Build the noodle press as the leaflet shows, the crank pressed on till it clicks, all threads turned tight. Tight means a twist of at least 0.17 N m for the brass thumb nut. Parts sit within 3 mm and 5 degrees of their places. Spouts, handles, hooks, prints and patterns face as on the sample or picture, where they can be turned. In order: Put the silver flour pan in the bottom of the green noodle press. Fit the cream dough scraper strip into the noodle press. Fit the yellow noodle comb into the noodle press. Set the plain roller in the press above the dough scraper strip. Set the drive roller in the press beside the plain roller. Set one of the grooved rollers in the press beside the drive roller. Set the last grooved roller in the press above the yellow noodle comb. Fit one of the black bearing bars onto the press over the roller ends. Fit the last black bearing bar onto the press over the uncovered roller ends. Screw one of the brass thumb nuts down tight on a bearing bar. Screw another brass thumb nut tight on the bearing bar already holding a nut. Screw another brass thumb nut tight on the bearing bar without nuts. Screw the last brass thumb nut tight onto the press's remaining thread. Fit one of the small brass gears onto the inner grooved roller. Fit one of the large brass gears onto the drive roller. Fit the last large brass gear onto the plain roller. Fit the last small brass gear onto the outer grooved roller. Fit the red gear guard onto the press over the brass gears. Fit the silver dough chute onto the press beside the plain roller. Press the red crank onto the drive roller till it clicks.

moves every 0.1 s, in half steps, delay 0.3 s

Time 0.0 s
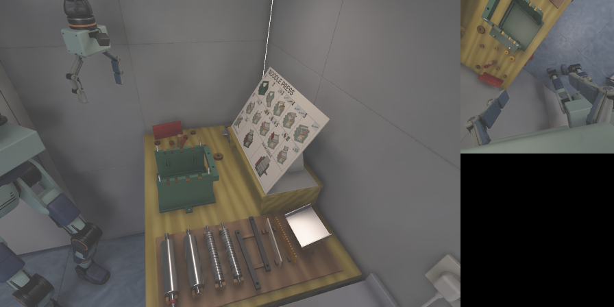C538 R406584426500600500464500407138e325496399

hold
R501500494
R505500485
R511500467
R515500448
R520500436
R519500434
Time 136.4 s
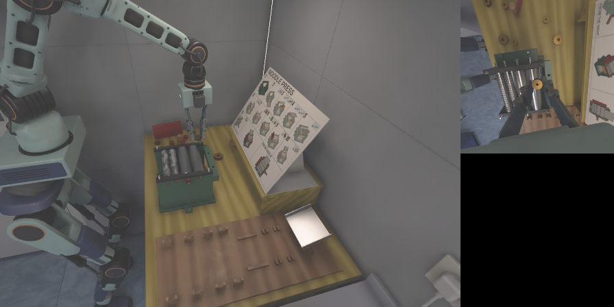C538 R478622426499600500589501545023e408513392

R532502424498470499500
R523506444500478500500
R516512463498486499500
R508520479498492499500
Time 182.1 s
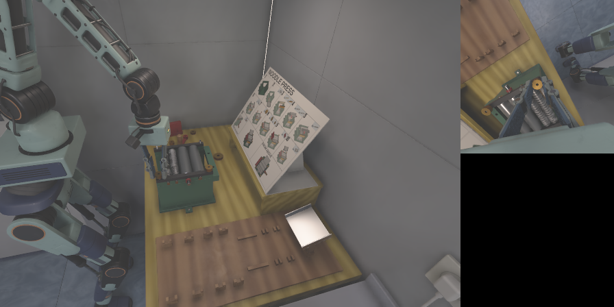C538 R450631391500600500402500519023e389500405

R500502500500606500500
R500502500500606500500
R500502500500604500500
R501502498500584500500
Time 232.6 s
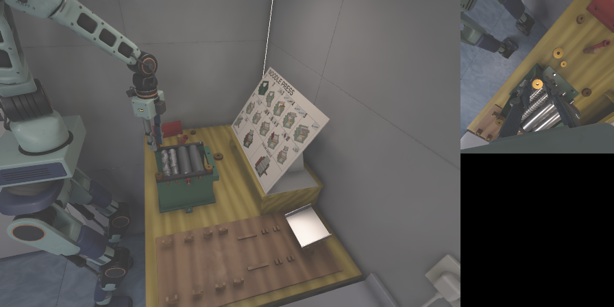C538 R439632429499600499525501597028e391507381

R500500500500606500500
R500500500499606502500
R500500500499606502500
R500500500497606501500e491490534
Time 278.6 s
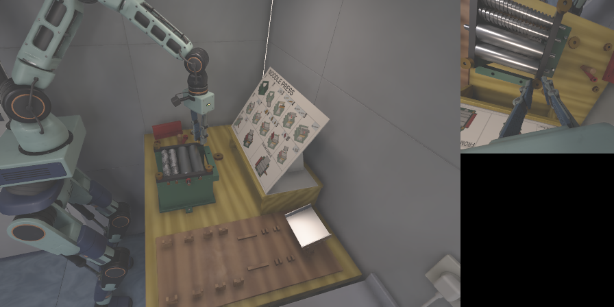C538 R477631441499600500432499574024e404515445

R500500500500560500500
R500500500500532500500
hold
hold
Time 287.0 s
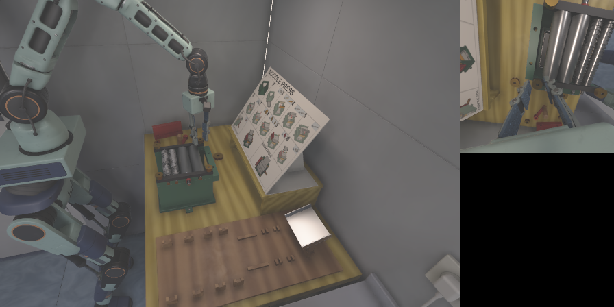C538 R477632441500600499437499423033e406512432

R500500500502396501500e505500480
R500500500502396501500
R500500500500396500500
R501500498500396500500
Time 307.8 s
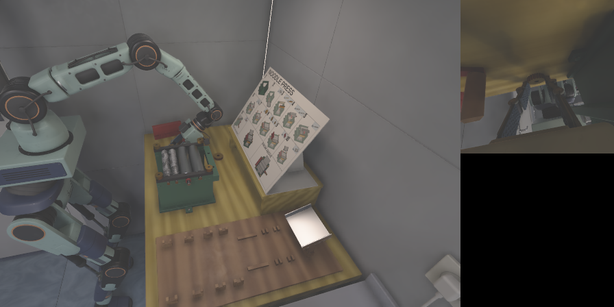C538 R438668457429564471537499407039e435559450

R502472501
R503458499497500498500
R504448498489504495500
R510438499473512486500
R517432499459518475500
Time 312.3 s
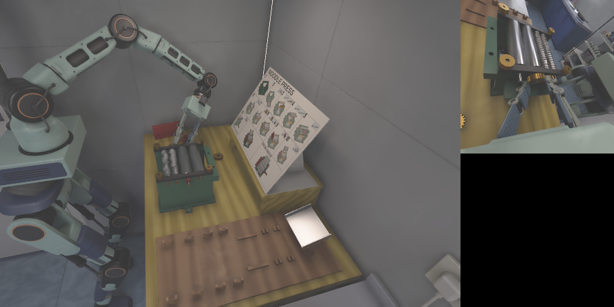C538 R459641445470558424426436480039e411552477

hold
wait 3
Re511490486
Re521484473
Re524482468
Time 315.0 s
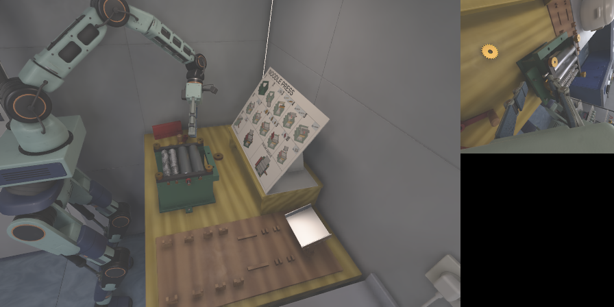C538 R470635458505575434517434427053e410530461

R519520511492424525500
R519524511486424522500
R518530513483424520500
R516534512480424518500
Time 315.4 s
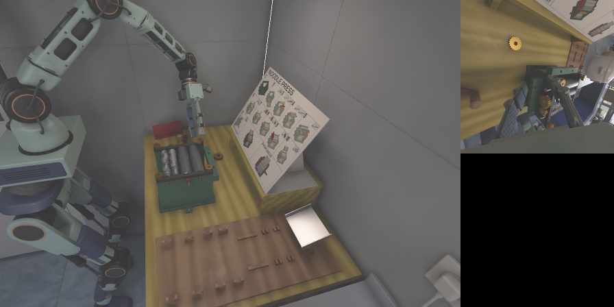C538 R474638460524578442567443452053e408526457

R518540513475424518500
R518542513472426516500
R518544513467428512500
R516542512463430510500
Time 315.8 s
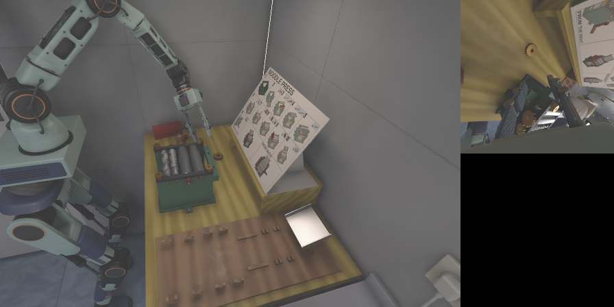C538 R478645463544575450588453506053e408526458

R518542513460430508500
R518542513457434505500e503538534
R515538509460444504500e504540533
R514530508464454501500e500536531
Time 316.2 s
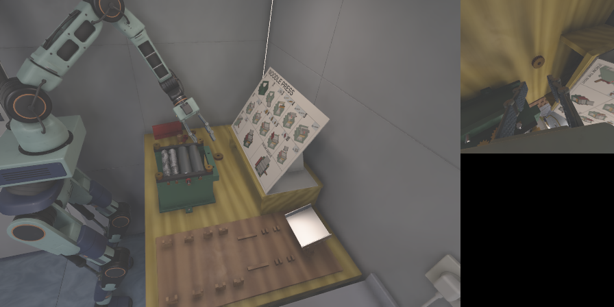C538 R482654466561568460573471562053e408532465

R508522507474468501500e497528524
R504514505484480500500
hold
hold
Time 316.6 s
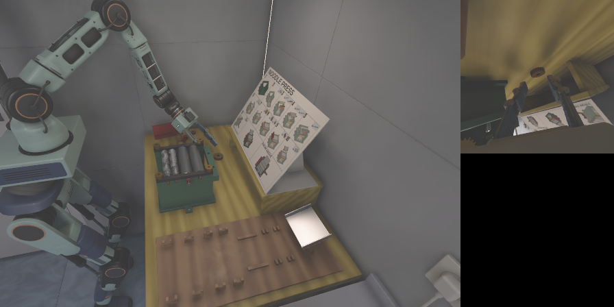C538 R485662468574559468543496590053e408540471

hold
hold
R500500500500500500500
hold
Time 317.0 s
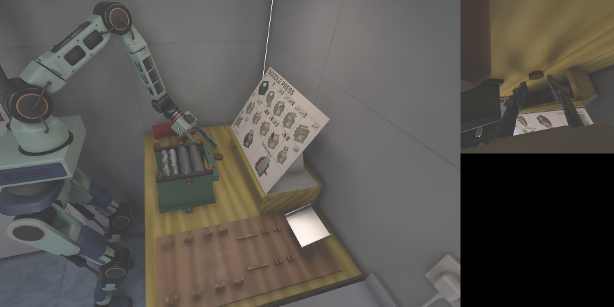C538 R485663469576558470537500593053e408541472

hold
R509506496
R519514493
R523518488
R523518488
R522516490
R518512494
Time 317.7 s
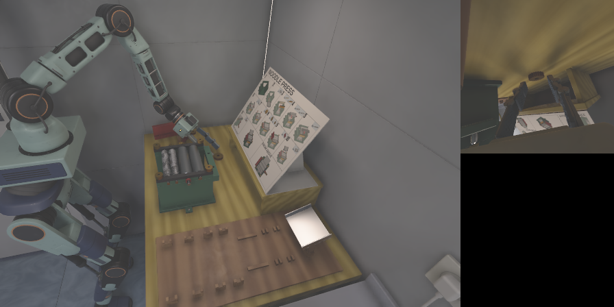C538 R489665467576558469537500593053e410543472

R508506498
hold
R500500500
R500500500500500500473
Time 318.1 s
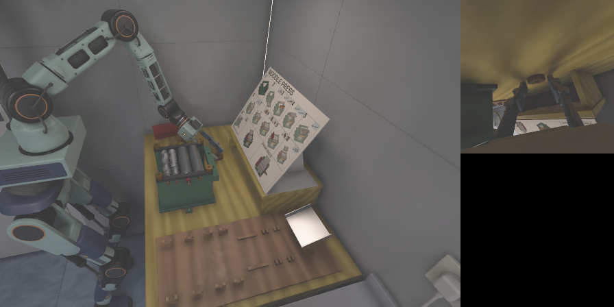C538 R492668466576558469537500593053e412546472

hold
hold
hold
hold
hold
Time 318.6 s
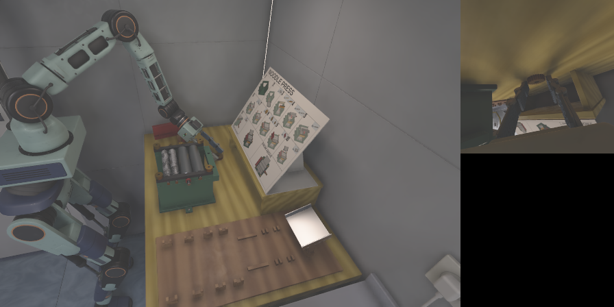C538 R492668466576558469537500593038e412546472

hold
hold
R500488500
R500474500
R498460499505506499500
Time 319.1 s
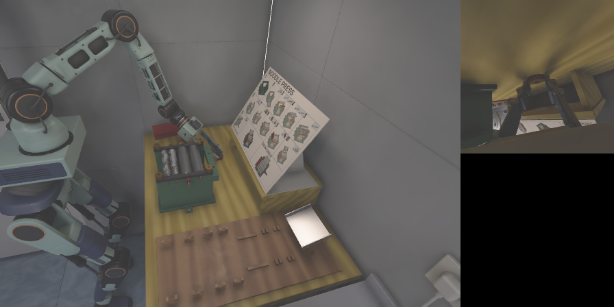C538 R492668466576558470537500593037e412546472

R497452498514514499500
R490452497525530501500
R487454494535546500500
R484452495542556497500
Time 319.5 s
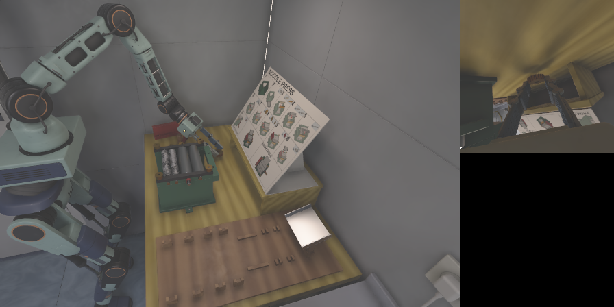C538 R492660466575559469542495591037e410539469

R483450494545564495500
R481448493544568494500
R482448491539570493500
R483448494534572490500
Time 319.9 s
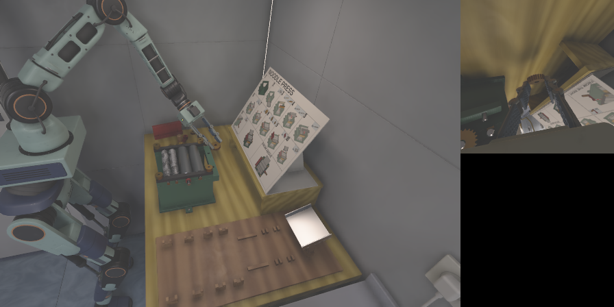C538 R488650464561569461572470562037e409529460

R483448494531574488500
R481448493527576486500
R481448493523576486500
R481448493517576484500
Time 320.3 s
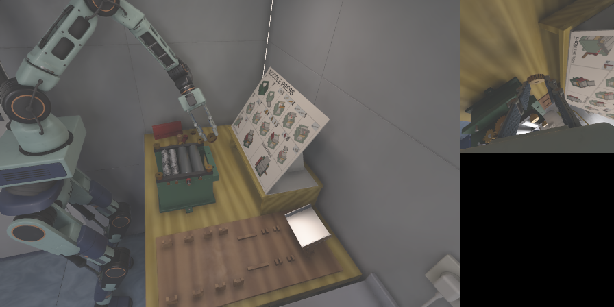C538 R484639463543577453589454507037e408523454

R481448493511578481500
R481448493508578479500
R481452493505576477500
R484460492500576477500
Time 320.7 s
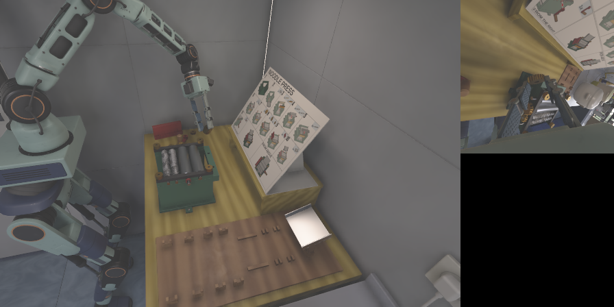C538 R479627461523580445569447452037e407522453

R483468494496576476500
R483484494491574473500
R481500493487574471500
R481520493483572471500
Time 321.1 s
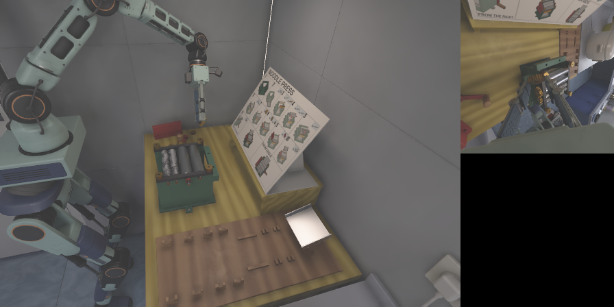C538 R475618460503579438521439423037e409526457

R483534494480570471500
R484546495479560473500
R485552493480552476500
R487556494479546478500
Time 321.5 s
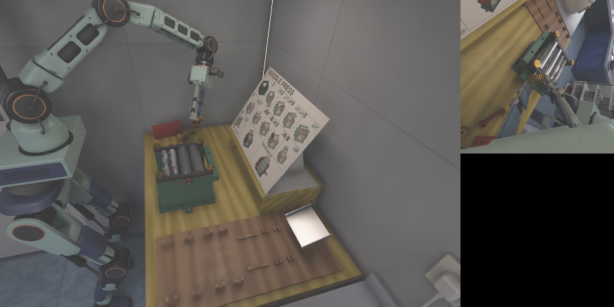C538 R471621459484572433467432435037e414537463

R490556494479542478500
R492550490481534481500
R495542485484528483500
R501526479490518489500
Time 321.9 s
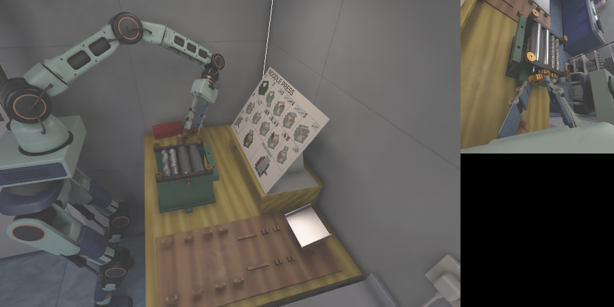C538 R468633458471565430436432464037e419551469

R503512476496508495500e511502490
R502502485e510492487
Re505496496
R502498501500500500500
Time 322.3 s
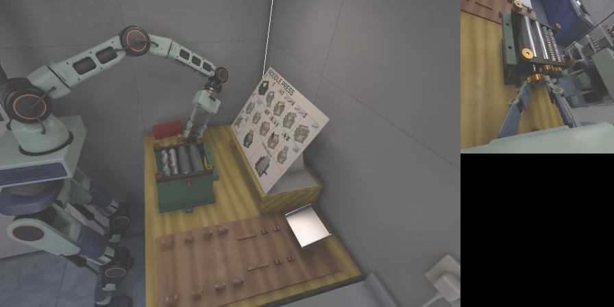C538 R468640454466562429426436479037e422557469

hold
hold
hold
hold
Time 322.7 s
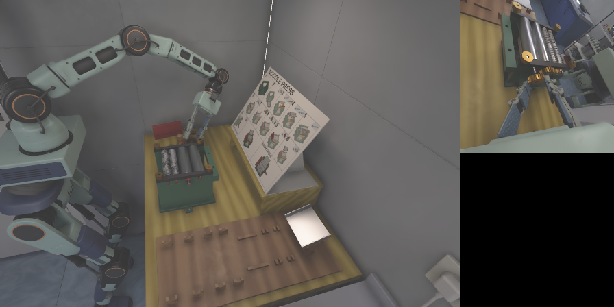C538 R468640453466562429426436480037e422556468

R499502497
R501504494
R502502489
R503500488
R502500489
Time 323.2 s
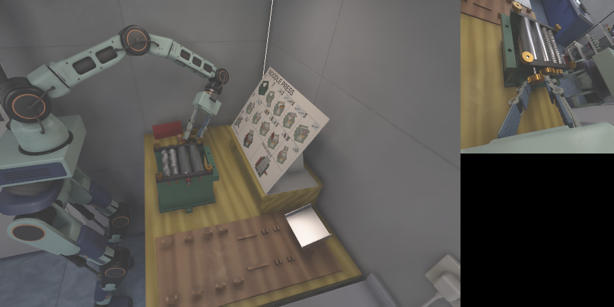C538 R468640453466562429426436480037e422556468

R502500492
hold
hold
R500500500
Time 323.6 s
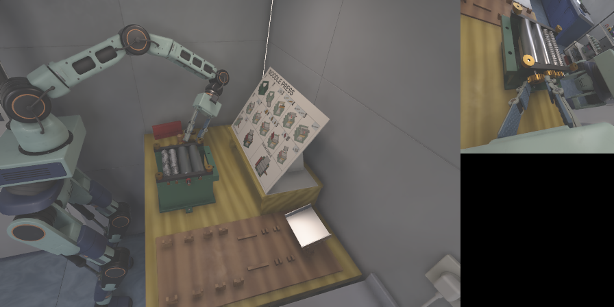C538 R469640450466562429426436480037e423556467

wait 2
R500500496
R502498492
R503498490
R503500490
hold
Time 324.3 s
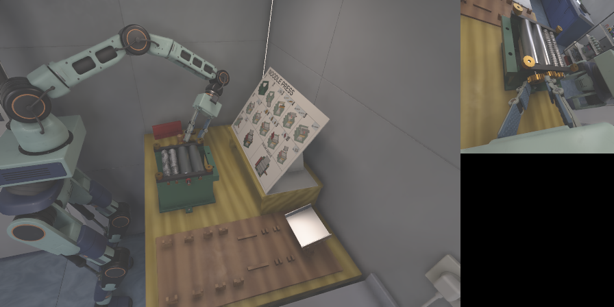C538 R469640450466562429426436480037e423555467

hold
hold
R500500500500498500510
R500500500500498500505
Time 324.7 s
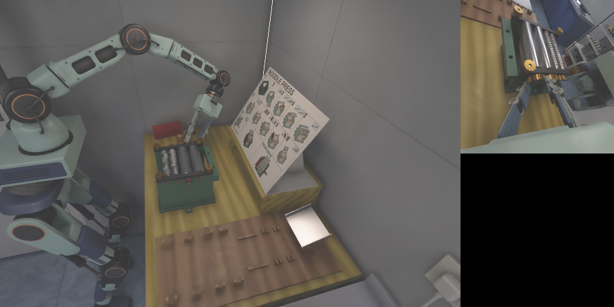C538 R470640448466562429426436480037e423555466

hold
hold
hold
hold
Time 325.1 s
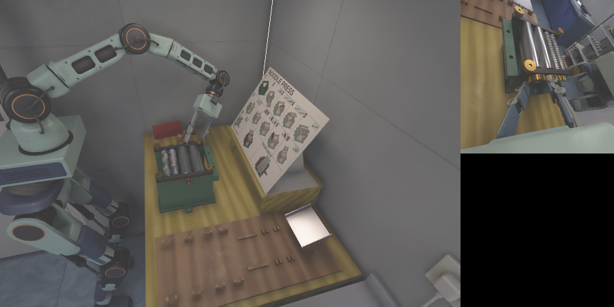C538 R470640448467562429426436479042e423555466

R504492509
R508486521502502501500
R508490537511502505500
R506500548524502507496
R501514557536502510500
R497526559544504513500
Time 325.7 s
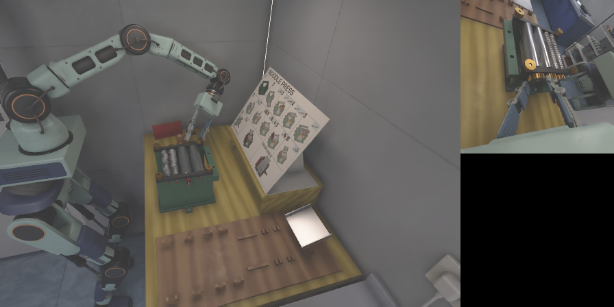C538 R471638451466563430426436479042e424557466

R494532560548504513500
R496532561551504512500
R495530562551504512500
R495530562551504512500
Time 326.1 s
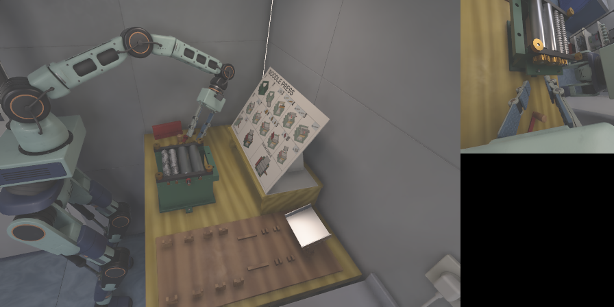C538 R471642464459576450431438462038e428556461

R495532562552502511500
R495532562552502511500
R493530561550504510500
R493532561551504508500
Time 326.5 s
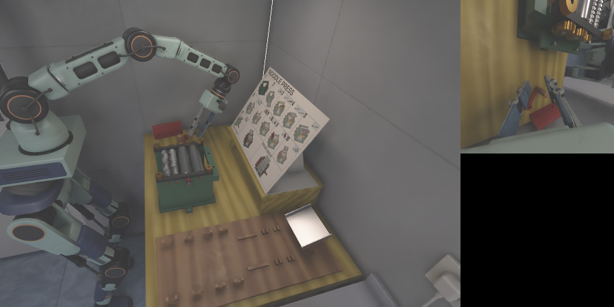C538 R469649477451585482436450442038e433556453

R495530562551504508500
R495530562551504508500
R494528560550504507500
R495526555548504506500
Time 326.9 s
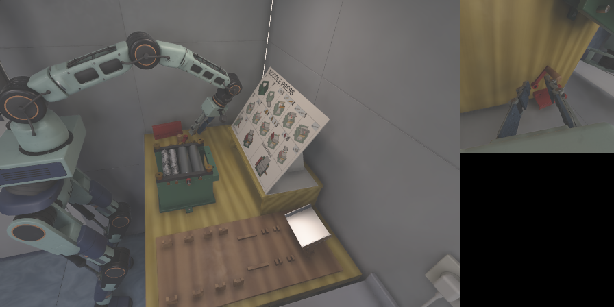C538 R468655489445583511437468429038e436558446

R497520540536504506500
R499514525522504502500
R499506513512502500500
hold
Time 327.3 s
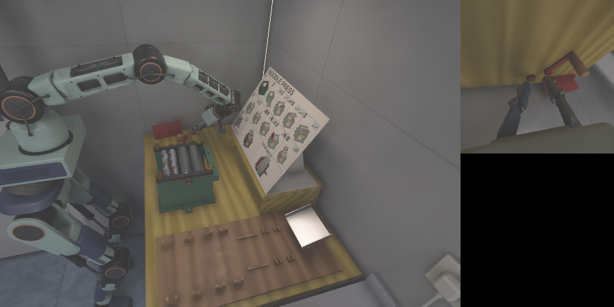C538 R467662503441568543437494423038e443569437

R500502500
hold
hold
hold
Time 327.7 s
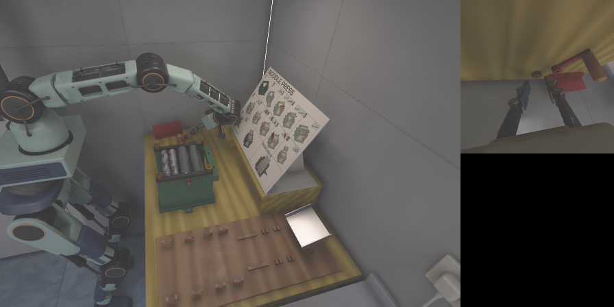C538 R467663506441564549436500423038e443571436

hold
R494506506
R487514511
R482520515
R481520516
R482518515
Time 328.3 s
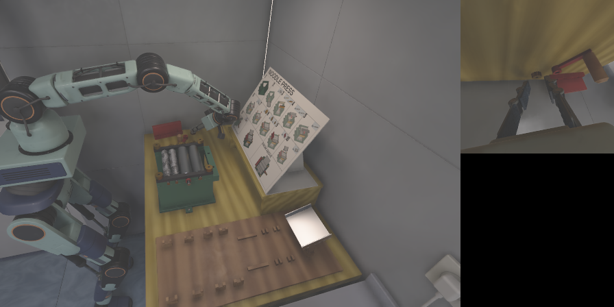C538 R465665507441565549436500423038e443571437

R487514511
R492508505
hold
hold
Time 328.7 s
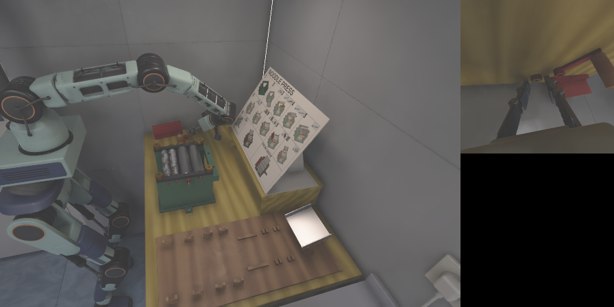C538 R462668510441565549436500423038e443571438

hold
R500500500500500500473
hold
hold
hold
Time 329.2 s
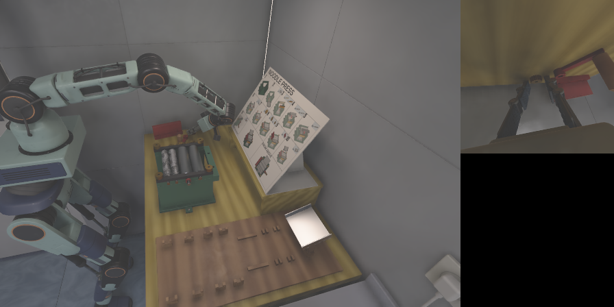C538 R461669510441565549436500423038e443572438

hold
hold
hold
hold
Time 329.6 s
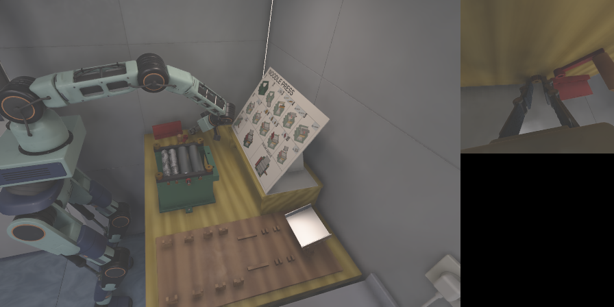C538 R461669510441565549436500423023e443572438

R502488501
R500474500
R498460496502494492500
R498452492507486485500
R495454485512476472500
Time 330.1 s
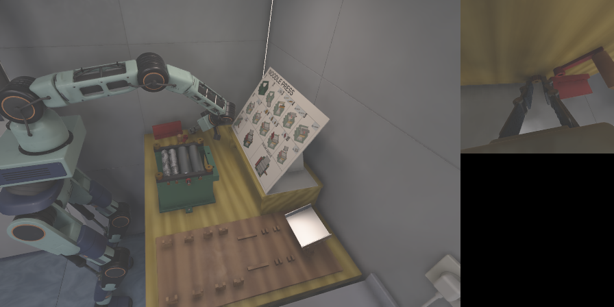C538 R461666510441565549436500423023e443569438

R494460480517464461500
R490458475520454451500
R489456472521446447500
R488460469518442448500
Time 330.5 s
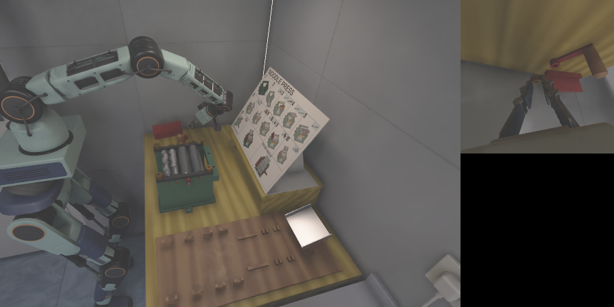C538 R460657507447572545452518414023e439555435

R488464469514440450500
R488470469511436451500
R488474469510434452500
R488480469506432455500
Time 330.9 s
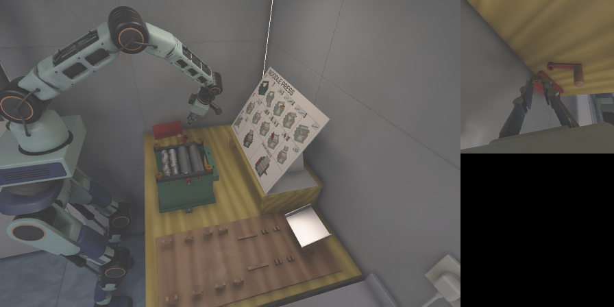C538 R458648500461585536503541409023e431536431

R488484469505432456500
R488488469502430459500
R486492468498430461500
R488498469493428461500
